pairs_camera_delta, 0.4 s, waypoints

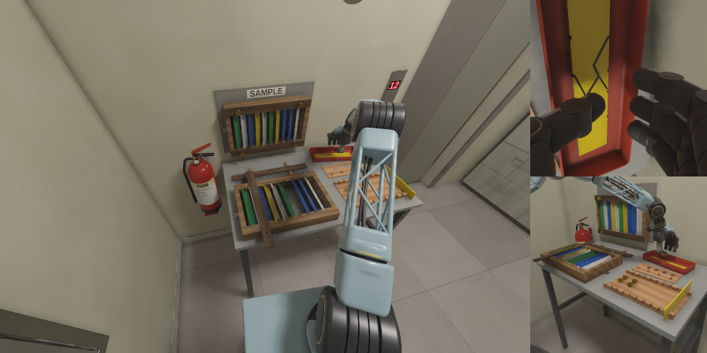R 441 -194 1220, -3 32 95, -7 -95 32, 24, tips 0 -26 175, 30 21 178, 0 21 178, -30 21 177. Base. Camera 796, 0 -71 -70

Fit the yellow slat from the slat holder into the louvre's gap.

position x=+22 y=-14 z=-35 rotation rx=-2.5 ry=-5.8 rz=-5.8 grip=+1 thumb thumb_x=+0 thumb_y=+1 thumb_z=+0 index index_x=+0 index_y=+1 index_z=+0 middle middle_x=+0 middle_y=+1 middle_z=+0 ring ring_x=+0 ring_y=+1 ring_z=+0 | base forward=+0 left=+0 turn_left=+0.0
